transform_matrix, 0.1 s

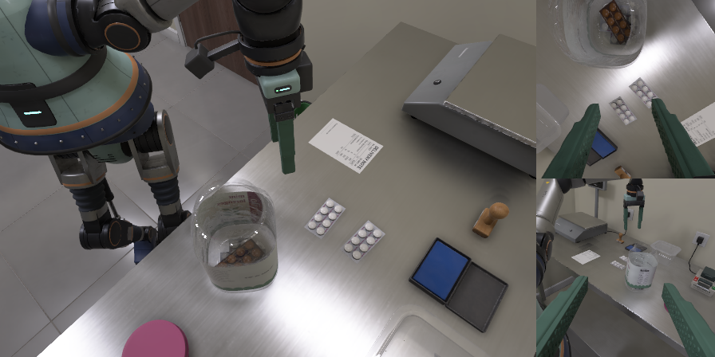R 258 -63 415, 17 95 -28, 99 -17 5, 80. L 389 504 282, 12 5 -99, -98 -15 -13, 55. Camera 694 478 665, -56 0 -83, 7 100 -4
right matrix: -0.002 0.985 0.172 0.258 0.281 -0.165 0.945 -0.063 0.960 0.050 -0.277 0.415; gripper: 0.080
left matrix: 0.154 -0.981 0.119 0.389 -0.987 -0.149 0.053 0.504 -0.034 -0.126 -0.991 0.282; gripper: 0.055

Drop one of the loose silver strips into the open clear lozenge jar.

right matrix: -0.002 0.985 0.173 0.258 0.282 -0.166 0.945 -0.063 0.959 0.050 -0.278 0.415
left matrix: 0.282 -0.948 0.149 0.372 -0.958 -0.286 -0.009 0.542 0.052 -0.140 -0.989 0.266
